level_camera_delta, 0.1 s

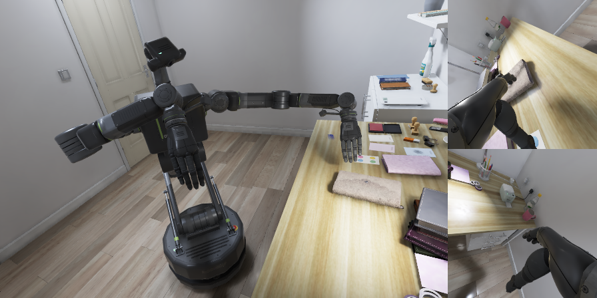R -137 356 551, 0 100 0, 31 0 -95, 96, tips 15 -12 123, 21 106 124, 4 106 125, -13 107 122, -28 104 102. L 459 566 869, 18 98 -10, 44 1 90, 96, tips 15 36 106, 21 -130 107, 4 -131 108, -13 -131 105, -30 -124 85. Camera 634, -7 47 88, 99 15 0

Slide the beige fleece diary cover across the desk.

R500500499500500500500 L487506473499504501500i500500500l500499498
